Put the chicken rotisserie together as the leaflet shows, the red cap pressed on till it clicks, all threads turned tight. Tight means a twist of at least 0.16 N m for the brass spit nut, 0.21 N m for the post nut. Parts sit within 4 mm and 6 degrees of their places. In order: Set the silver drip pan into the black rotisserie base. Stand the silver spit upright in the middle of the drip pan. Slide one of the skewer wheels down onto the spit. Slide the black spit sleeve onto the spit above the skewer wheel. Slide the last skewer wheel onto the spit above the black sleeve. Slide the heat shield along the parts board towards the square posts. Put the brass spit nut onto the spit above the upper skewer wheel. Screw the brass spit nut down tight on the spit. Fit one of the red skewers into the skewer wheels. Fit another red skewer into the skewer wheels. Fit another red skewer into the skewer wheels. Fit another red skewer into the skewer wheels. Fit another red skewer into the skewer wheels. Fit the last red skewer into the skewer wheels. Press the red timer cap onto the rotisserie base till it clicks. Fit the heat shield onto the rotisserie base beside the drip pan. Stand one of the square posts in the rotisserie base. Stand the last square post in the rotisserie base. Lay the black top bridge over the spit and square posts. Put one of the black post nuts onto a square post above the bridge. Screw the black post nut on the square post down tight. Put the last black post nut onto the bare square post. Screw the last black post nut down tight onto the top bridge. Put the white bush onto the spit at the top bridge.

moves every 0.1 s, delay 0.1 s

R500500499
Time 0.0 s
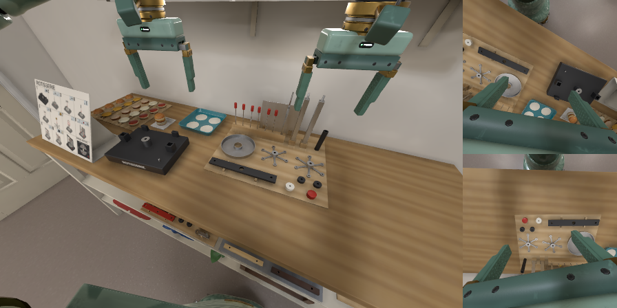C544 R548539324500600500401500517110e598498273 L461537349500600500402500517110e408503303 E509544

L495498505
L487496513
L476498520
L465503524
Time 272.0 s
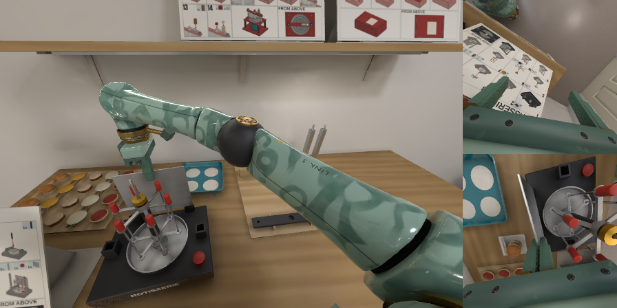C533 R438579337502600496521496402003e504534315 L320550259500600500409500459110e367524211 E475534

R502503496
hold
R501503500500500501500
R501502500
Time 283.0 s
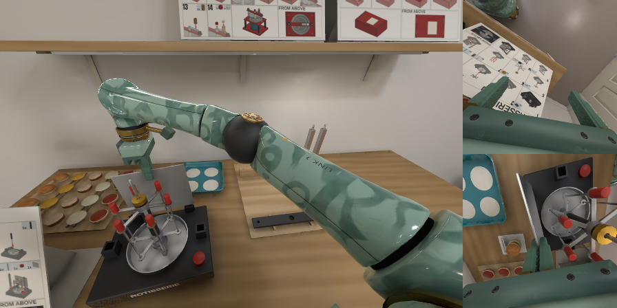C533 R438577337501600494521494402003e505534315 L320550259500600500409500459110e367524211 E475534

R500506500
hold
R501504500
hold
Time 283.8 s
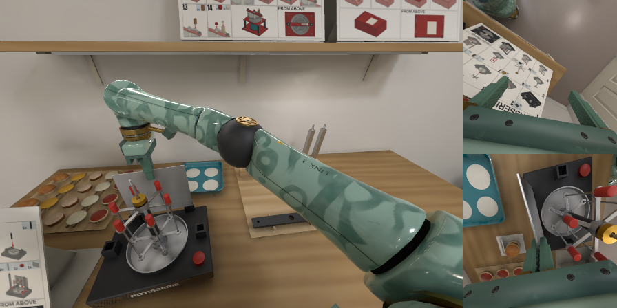C533 R438578338501600491521491403003e503534314 L320549259500600500409500459110e366524211 E475534

R500501504501500499500
R500501504
R499501504
R499499506
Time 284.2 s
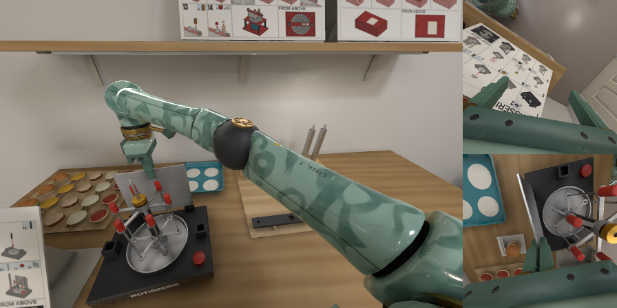C533 R438579339502600490521490403003e501535312 L320550259500600500409500459110e367524211 E475534

R499499506
R499499502504501501500
R501499498506501501500
R502499495506501501500
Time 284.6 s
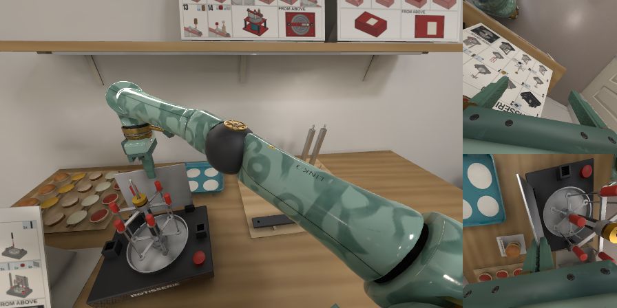C533 R438579340502599490522490403003e499535310 L320550259500600500409500459110e367524212 E475534

R503500493506501501500
R502500492506501501500
R503500492505501501500
R502501495
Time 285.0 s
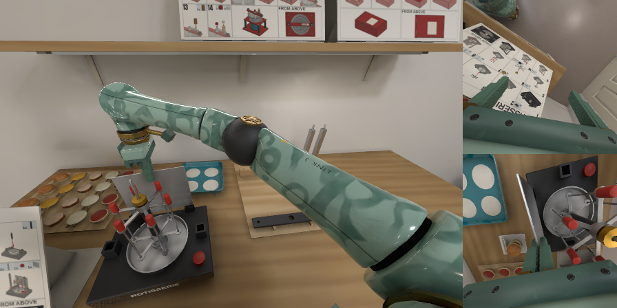C533 R438579337501600498522498402003e506535316 L320550259500600500409500459110e367524211 E475534

R502502498
R501502499
hold
hold
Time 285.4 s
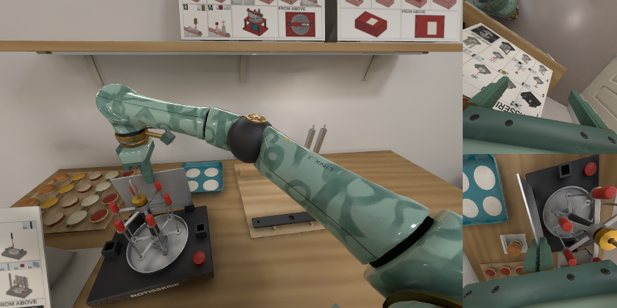C533 R439579336500600500521500402003e508535318 L320550259500600500409500459110e367524211 E475534

hold
R501502500500499501500
R501502500500498501500
R501502500499497501500
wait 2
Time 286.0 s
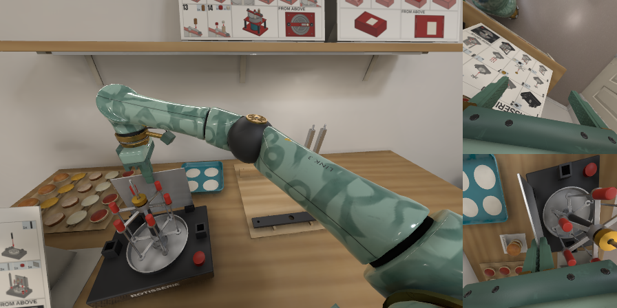C533 R439579336500600500523500403003e508535318 L320550259500600500409500459110e367524211 E475534

R501503499500499500500
R501503499500500500500
R501503500500501501500
R501503500499502501500
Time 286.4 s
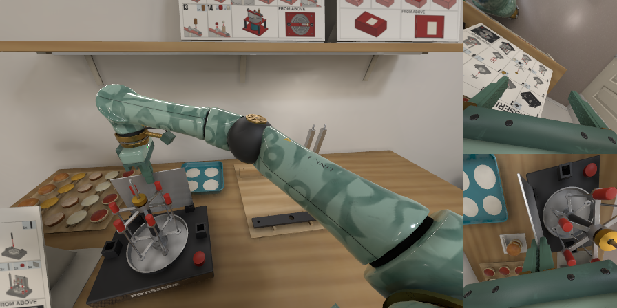C533 R439579336500600501523500403003e508535318 L320550259500600500409500459110e367524211 E475534

R501503500499502501500
R501503500499503500500
R501504500499504500500
R500504500500503501500
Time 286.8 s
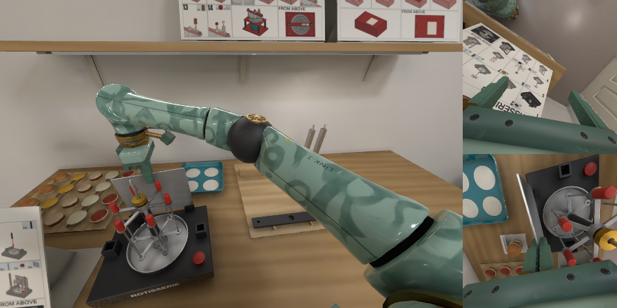C533 R439579336501600500521500402003e508535317 L320550259500600500409500459110e367524211 E475534

R501502500500503501500
R501502500
R501502500499501501500
R501502500500500501500
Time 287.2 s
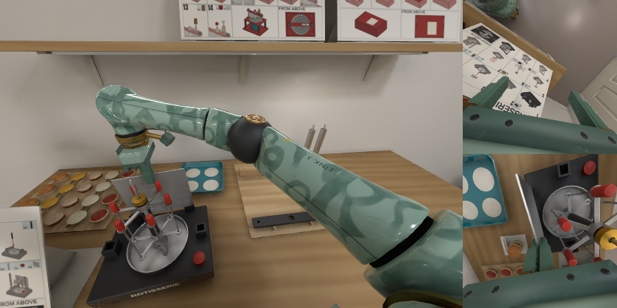C533 R439580336501600500519500402003e508535318 L320550259500600500409500459110e367524211 E475534

R501503500500499501500
hold
R501503501499499501500
hold
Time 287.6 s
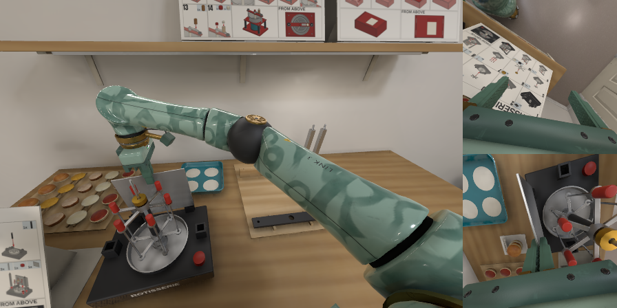C533 R439580336501600500520500402003e508535318 L320550259500600500409500459110e367524212 E475534

R501502500
hold
hold
R501498500
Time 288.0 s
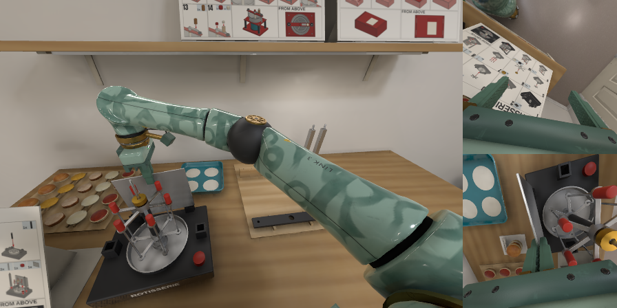C533 R439580336501600500521500402003e508535318 L320550259500600500409500459110e367524211 E475534

R501494500
R501490500
R501489499
R500492497
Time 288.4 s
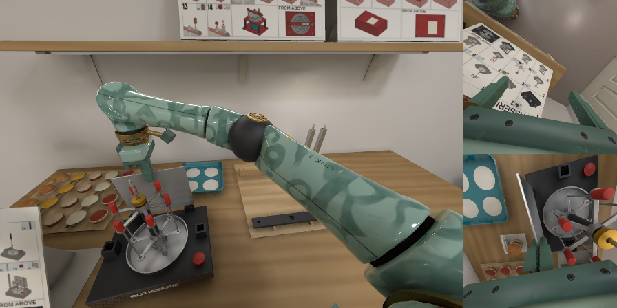C533 R439578336500600499521500402003e509534318 L320549259500600500409500459110e367524211 E475534

R500496496
hold
hold
hold
R500500504496500499500
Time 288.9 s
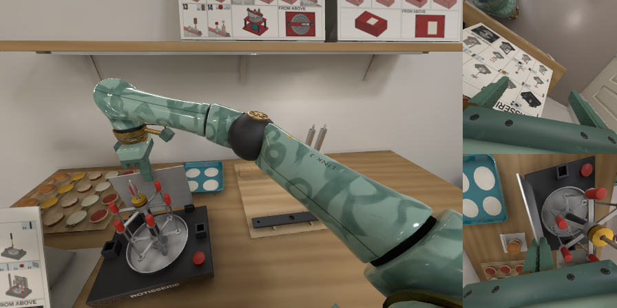C533 R439576335500600500521500402003e509533317 L320549259500600500409500459110e367524211 E475534

R499502508492500498500
R499505505493500499500
R499506501
R501504500
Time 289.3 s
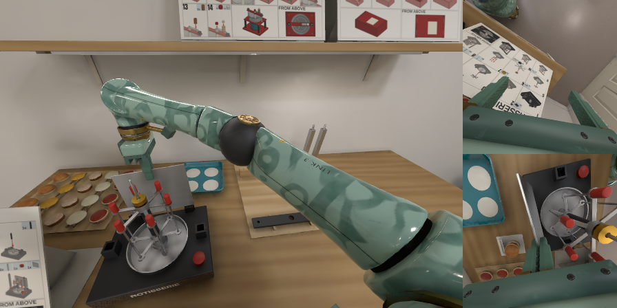C533 R438578337501600491521491403003e504534314 L320550259500600500409500459110e367524211 E475534

hold
R500503500501500498500
R500502499
R500502499
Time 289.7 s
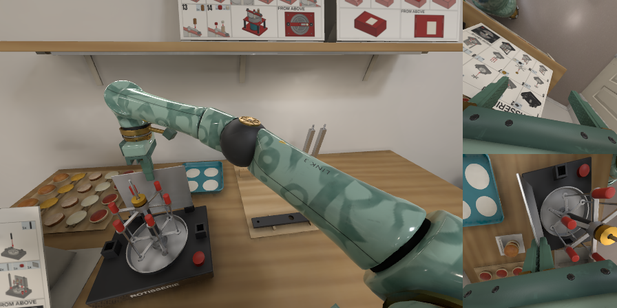C533 R438578337500600491521491403003e504535315 L320549259500600500409500459110e366524211 E475534

hold
R500502500
R500501501
R499501503
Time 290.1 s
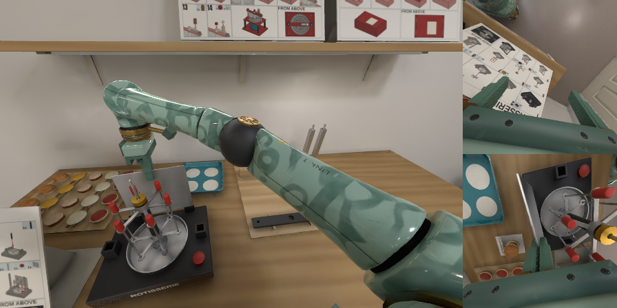C533 R438578337500600491521491403003e504535315 L320549259500600500409500459110e367524211 E475534

R499501504
R500501505
R500501505
R500501505
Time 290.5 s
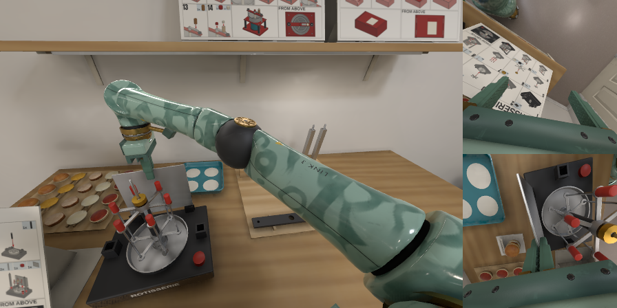C533 R438578339501600491521491403003e502535313 L320550259500600500409500459110e367524211 E475534

R499500505
R499499506
R499499506
R499499503504501500500
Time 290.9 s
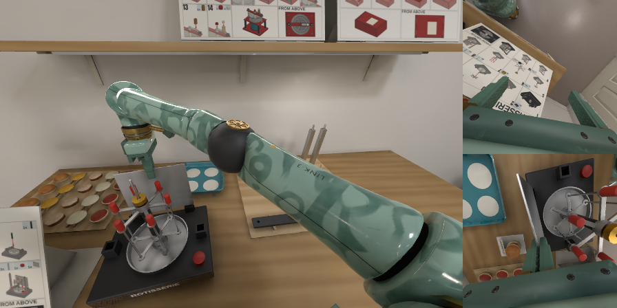C533 R438579340502599489522489403003e499535310 L320549259500600500409500459110e367524211 E475534

R500499499506501501500
R502499495507502501500
R503500493507502502500
R503500492506501501500
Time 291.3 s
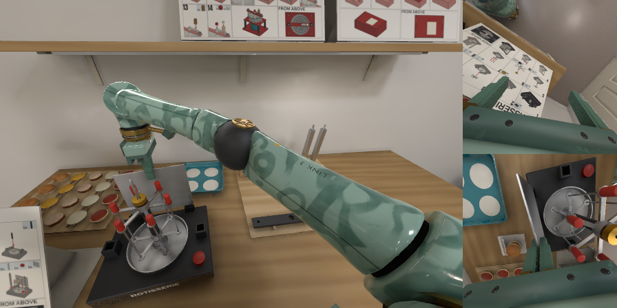C533 R438579339501600493522493403003e503535314 L320549259500600500409500459110e367524211 E475534

R503500492505501501500
R502501495
hold
hold
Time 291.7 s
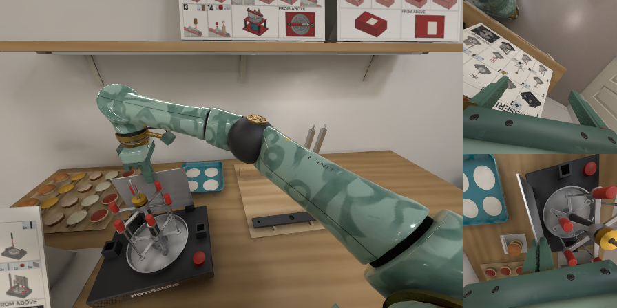C533 R439579336500600500521500402003e508535318 L320550259500600500409500459110e367524211 E475534

R501502499500499500500
R501502499500498500500
R501502500500498500500
R501502500500497501500
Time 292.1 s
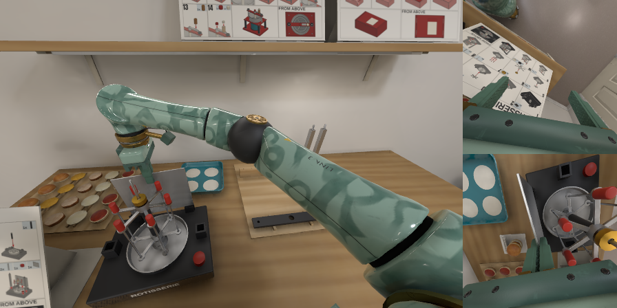C533 R439579336500600500522500402003e508535318 L320550259500600500409500459110e367524211 E475534

hold
hold
R501502500499500500500
hold
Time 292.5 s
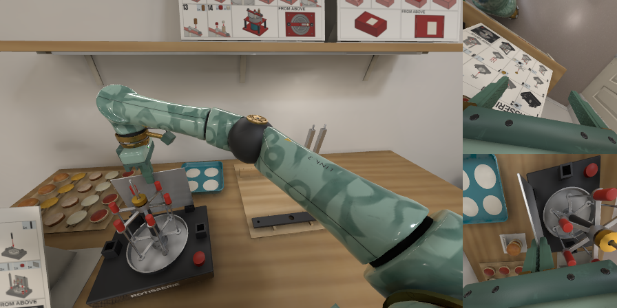C533 R439579336500600501523501403003e508535318 L320550259500600500409500459110e367524211 E475534

R501502500499501501500
R501502499500502501500
R501503499500503500500
R501503500499503500500
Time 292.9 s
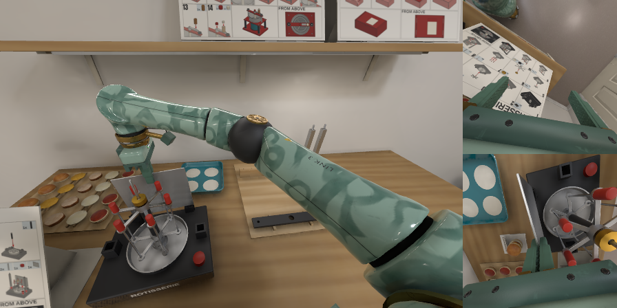C533 R439579336500600501522501402003e508535318 L320550259500600500409500459110e367524211 E475534

R500503500499503501500
R500503500499503501500
hold
hold
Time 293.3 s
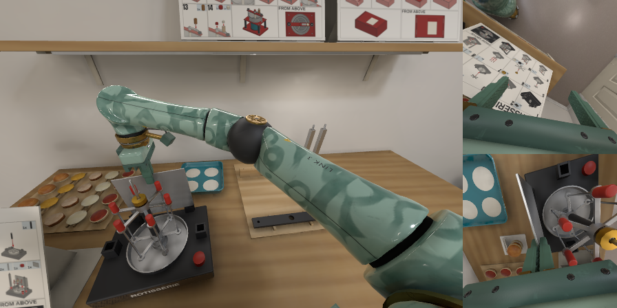C533 R439580336500600500520500402003e508535318 L320550259500600500409500459110e367524211 E475534

hold
R501502500500501501500
R501502500500500501500
R501503500500499501500
hold
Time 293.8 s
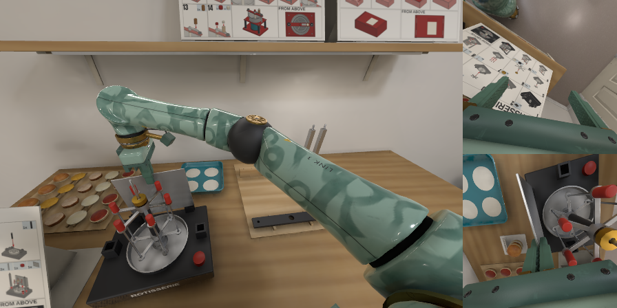C533 R439580336500600500520500402003e508535318 L320550259500600500409500459110e367524211 E475534

hold
hold
R501498501
R501494501
R501490500
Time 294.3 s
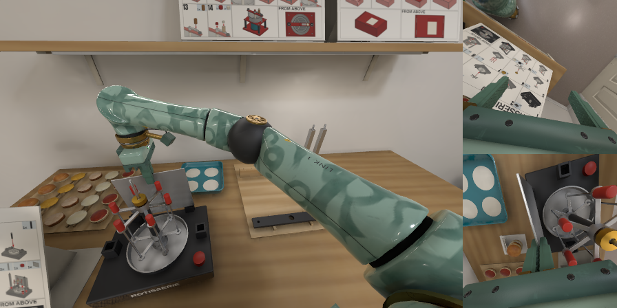C533 R439579336500600500521500402003e508535318 L320550259500600500409500459110e367524211 E475534

R501489499
R501492496
R501496494
R502499495
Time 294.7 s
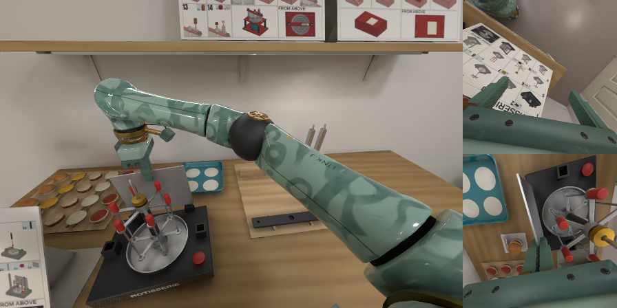C533 R439576335499600500521500402003e509533318 L320550259500600500409500459110e367523211 E475534

R501499498
hold
hold
R499499503497500499500
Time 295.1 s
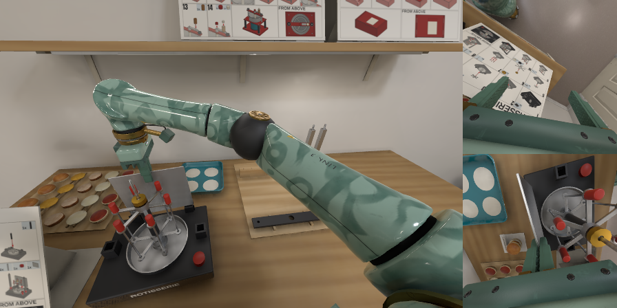C533 R439576334500600500521500402003e509533318 L320550259500600500409500459110e367524211 E475534

R498500506495500498500
R497501507495501498500
R497501506496501499500
R499503503
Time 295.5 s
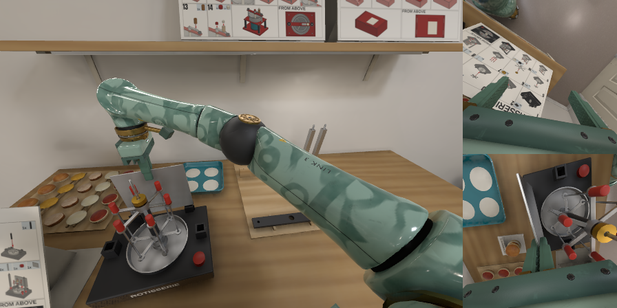C533 R438577337502600493520493402003e505534314 L320550259500600500409500459110e367524211 E475534

R501504501499500500500
R501503500
hold
hold
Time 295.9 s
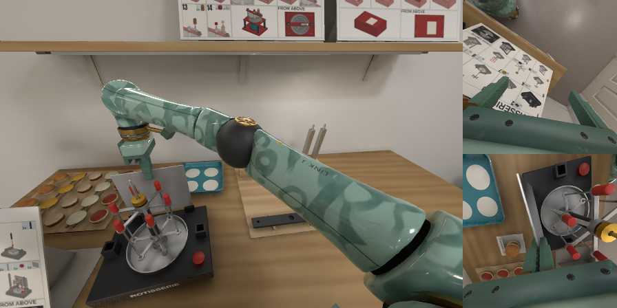C533 R437578337501600491520491402003e503534313 L320549259500600500409500459110e366524211 E475534

hold
R500501500
R500501501
R500501503
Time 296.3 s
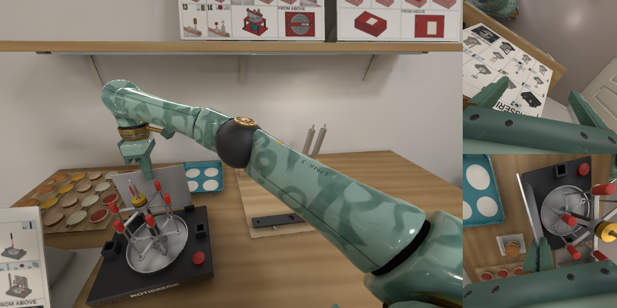C533 R437578338501600491520491402003e502534313 L320549259500600500409500459110e367524211 E475534

R499501504
R499501504
R500501504
R500499501502501500500
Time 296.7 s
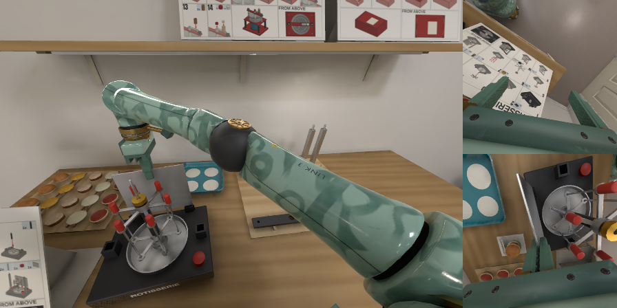C533 R437579339502599490520490403003e500534311 L320550259500600500409500459110e367524211 E475534

R501499497504501500500
R502499495504501501500
R502499495503501501500
R500499496
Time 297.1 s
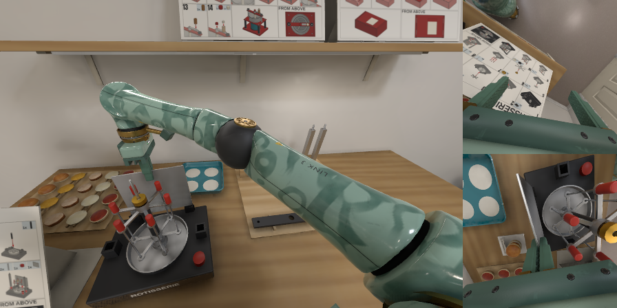C533 R437579338501600494520494402003e503535313 L320550259500600500409500459110e367524211 E475534

R498498498
R497498498
R497498498
R499499499
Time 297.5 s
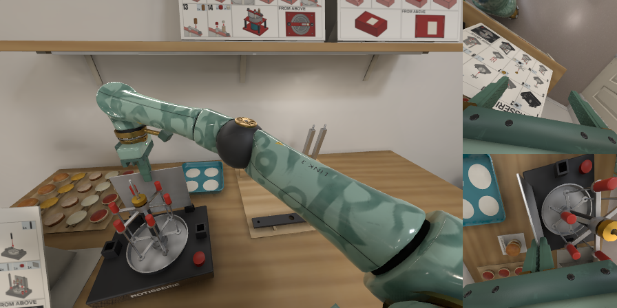C533 R437579337501600495519494402003e503535313 L320550259500600500409500459110e367524211 E475534

hold
hold
R501499500500500501500
R501500501499501502500
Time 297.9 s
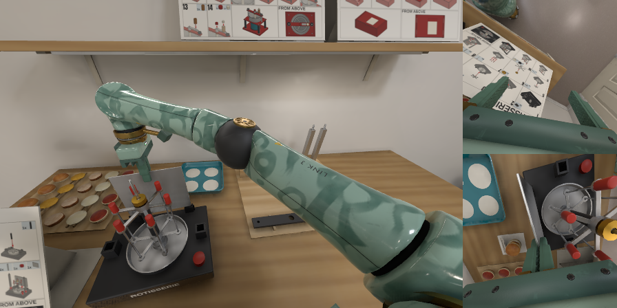C533 R436579337501600495519494402003e502535313 L320550259500600500409500459110e367524211 E475534

R502500502499501502500
R501500502499500502500
R500500502499499502500
R500500502500498501500
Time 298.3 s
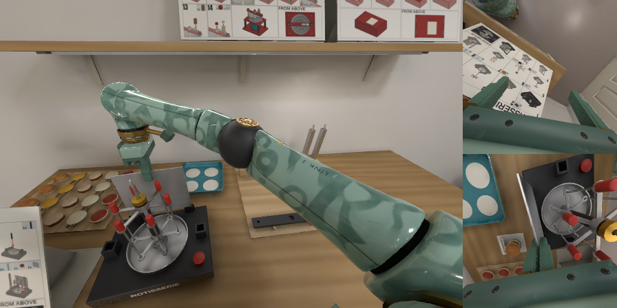C533 R437579337499600493519493402003e504535314 L320550259500600500409500459110e367524211 E475534

R499501503500497501500
R499500503
R499499502501498501500
hold
